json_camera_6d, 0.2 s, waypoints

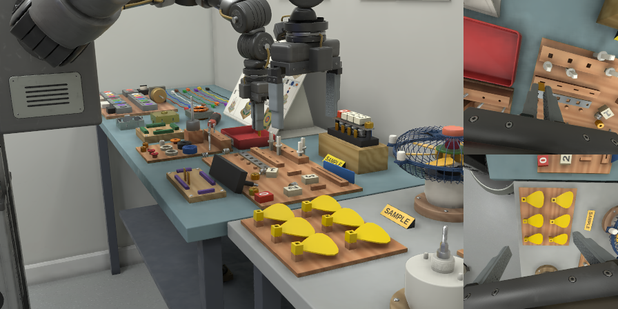R 122 -65 920, 3 96 29, 81 -19 55, 110. L 69 -78 1471, 4 96 28, 38 25 -89, 11. Base. Camera 1274, -3 -96 -28
{"right": {"position": [0.122, -0.065, 0.920], "rotation": [-0.581, -0.215, 0.785, 0.813, -0.192, 0.549], "gripper": 0.110}, "left": {"position": [0.069, -0.078, 1.471], "rotation": [0.922, -0.142, 0.359, 0.384, 0.246, -0.890], "gripper": 0.011}, "base": [0.000, 0.000, 0.000]}

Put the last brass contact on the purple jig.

{"right": {"position": [0.122, -0.065, 0.920], "rotation": [-0.581, -0.214, 0.785, 0.813, -0.192, 0.549], "gripper": 0.110}, "left": {"position": [0.048, -0.100, 1.441], "rotation": [0.923, -0.140, 0.359, 0.384, 0.247, -0.890], "gripper": 0.000}, "base": [0.000, 0.000, 0.000]}
